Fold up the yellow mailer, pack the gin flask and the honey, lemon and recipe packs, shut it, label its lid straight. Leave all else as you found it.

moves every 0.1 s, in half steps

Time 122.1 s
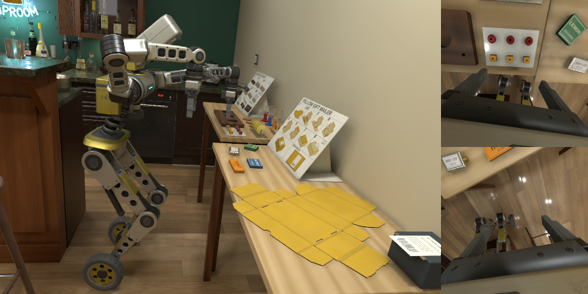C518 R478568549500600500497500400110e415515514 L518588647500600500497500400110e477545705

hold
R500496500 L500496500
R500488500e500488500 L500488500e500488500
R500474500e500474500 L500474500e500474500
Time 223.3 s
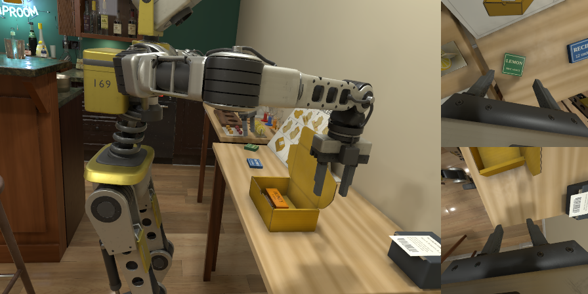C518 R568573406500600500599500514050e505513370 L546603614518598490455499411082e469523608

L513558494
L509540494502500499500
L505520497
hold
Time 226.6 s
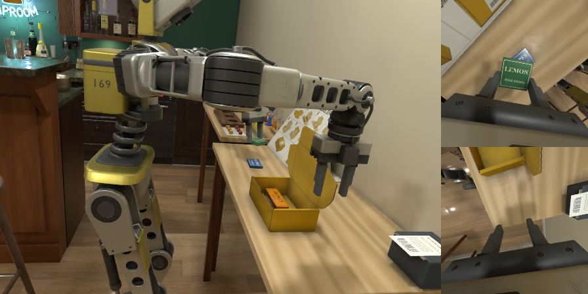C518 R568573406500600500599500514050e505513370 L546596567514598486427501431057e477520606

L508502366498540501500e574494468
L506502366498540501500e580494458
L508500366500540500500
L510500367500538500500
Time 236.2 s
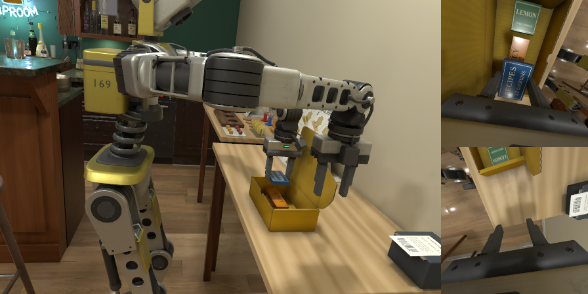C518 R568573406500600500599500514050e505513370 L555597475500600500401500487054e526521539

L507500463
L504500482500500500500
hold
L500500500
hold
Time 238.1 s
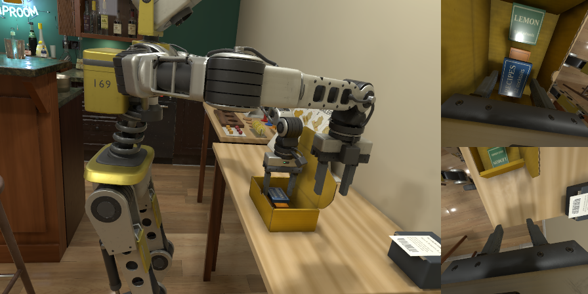C518 R568573407500600500599500514050e506513371 L555608471500600500401500487068e525529532

R521484540504498499500 L498412517498498499500e505438534
R525482549508498498500 L496398532498498499500
R527482555510498499500 L493396552493500498500
R529482554510498499500 L491404569491500498500
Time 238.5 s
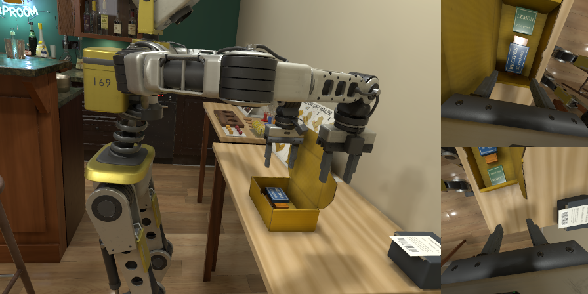C518 R574569418500600506599499515050e511512376 L554585480502600496401501486066e525516543

R529484556512498499500 L491410577491498496500e473448602
R525490555510498499500 L496414580491498496500e467454594
R516504543508498500500 L520426575491498498500e467470579
R509514533506498498500 L548442570491498498500e475484554
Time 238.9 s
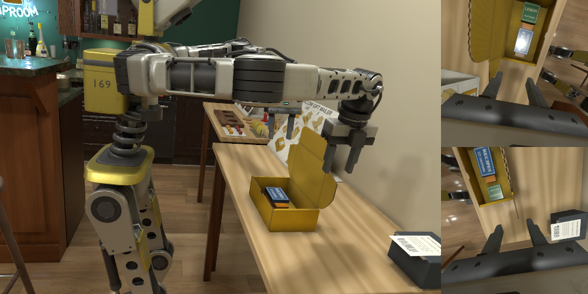C518 R579568428500599513599498516050e517513383 L557568496505599489401503484050e519506563

R503518520 L561476550493498498500
R501514512502500499500 L560508530
R501508504 L540526512
L518526504
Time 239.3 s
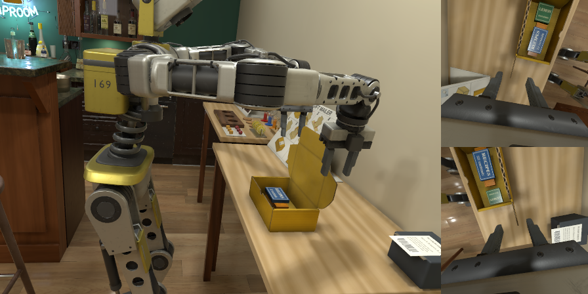C518 R579571431501599514599497516050e518515384 L567569502506599487401503484050e519508565

L504518501
hold
hold
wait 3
R498500499
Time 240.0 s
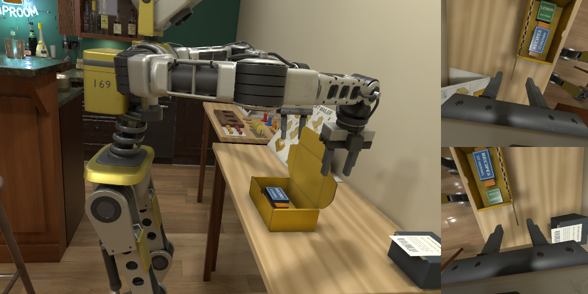C518 R579571430501599514599497516050e518515384 L567571502506599487401504483050e519510565

hold
hold
hold
R501518504 L501518498
R500536506 L500536494
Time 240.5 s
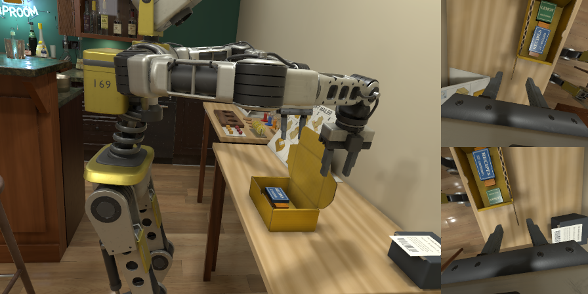C518 R579572431501599514599497516050e517515384 L567572502506599487401504483050e519510565

R500544506e503512503 L500546494
R502540506500500500460 L502540493500500500460
R501526504500500500460 L501524496498500501460
R500510500500500500460 L499510498500500500464
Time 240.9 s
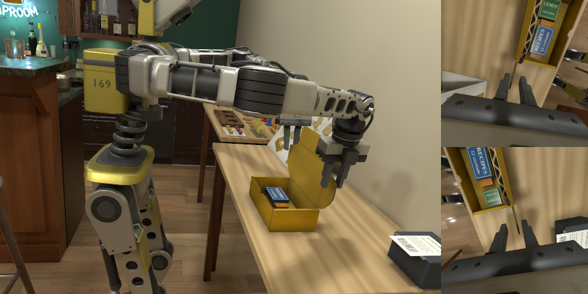C518 R579580432500599514599497516015e518518385 L567580500506599487401503483010e520514564

R500498500499500498485
R498498501
R500498500500500500500
R498498501500506500500 L500500500500494500500
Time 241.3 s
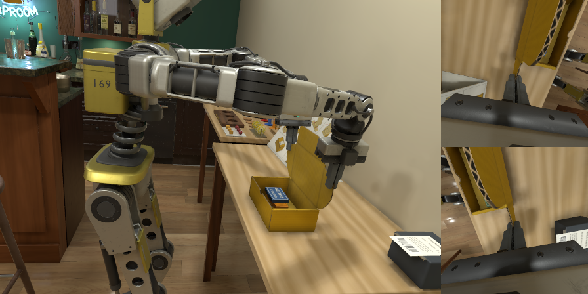C518 R579580432501599514599497516002e518518385 L567580500506599487401503483002e520514564

R486500502502538499500 L489502497500462500500e495486505
R473500501504572499500 L475502490498426499500
R462502506507588494500e468490457 L466504482496410493500
R459504509510592489500e466488457 L465506478497410488500
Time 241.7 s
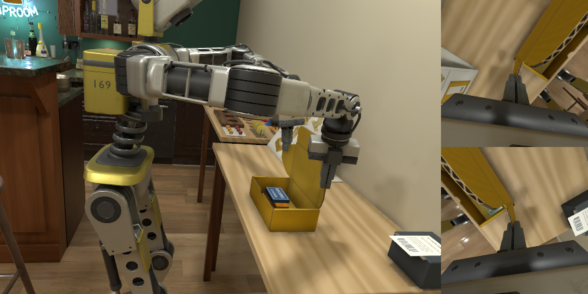C518 R574580432510599514596494473002e513517378 L563580498514598489418505443002e519511565

R460506515511590489500e467490463 L466508474494410485500
R463508518515590488500 L469510469492410484500e510498475
R466510521517590487500e485510481 L474512465489412482500e516522467
R469510525521588486500e490540486 L478512464487412481500
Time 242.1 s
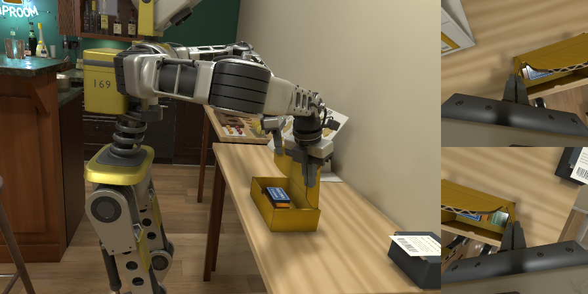C518 R566582435529595511557492419002e508517372 L557582493531595499472508404002e521510560

R470514529525584483500e492568492 L481516466484416477500e513514472
R474516526527576478500e491566496 L483518467482424472500e516522444
R476520519528562474500 L482522472484436465500e516530444
R478528510524538465500 L478530481491462459500e512530445
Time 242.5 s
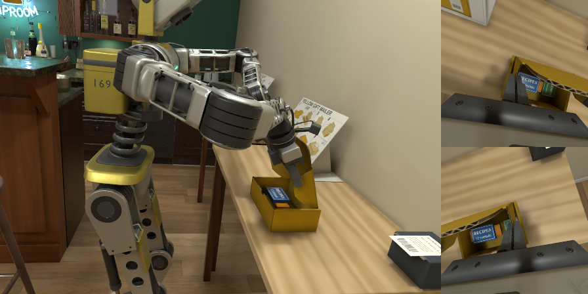C518 R560585440550587506505504400002e506529371 L553585486549587510528495404002e525515549

R476534502517518456500 L477538490500484452500e509530442
R477538498512506451500 L478542494505494449500
R482538496508500450500 L479544497508498450500
R486538495506496453500 L482544501512502453500
